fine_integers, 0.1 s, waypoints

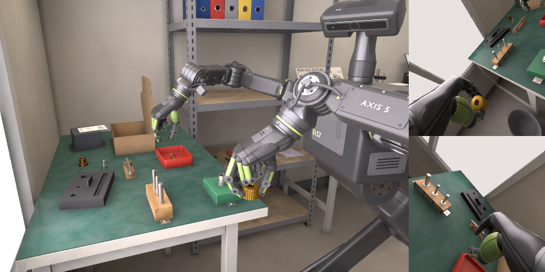R 559 -183 135, 1 -11 -99, 94 33 -2, 16, tips 15 25 124, 15 69 125, 6 44 73, -10 40 66, -21 39 59. L 400 230 144, 0 -1 -100, -99 16 0, 25, tips 15 -27 124, 23 -68 125, 6 -67 125, -11 -43 56, -22 -42 51. Base. Camera 573 732 417, -15 -94 -29, -99 16 0
55860,-18310,13476,17672,24995,-1291,1648,1504,2510,12443,1519,6883,12532,646,4433,7278,-973,4006,6579,-2118,3923,5920,39983,22998,14389,20384,-23868,70,2519,1458,-2707,12410,2343,-6802,12510,612,-6651,12480,-1050,-4270,5584,-2184,-4208,5056,0,0,0

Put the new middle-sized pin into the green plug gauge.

58309,-9001,13633,17608,26125,-296,1585,1515,2520,12444,1527,6875,12529,597,4315,7434,-984,4067,6496,-2084,3929,5915,39954,23067,14410,20496,-23792,42,1024,1756,-5599,11315,2197,-5207,12014,575,-5348,11977,-1010,-4258,5575,-2140,-4205,5051,28,-12,4
